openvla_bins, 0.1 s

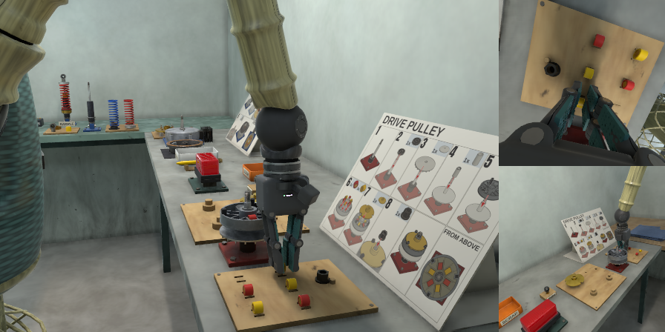R 59 161 785, 3 99 14, -96 6 -26, 13. Camera 1186, 0 -97 -23

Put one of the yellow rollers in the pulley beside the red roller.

128 119 128 128 123 128 19
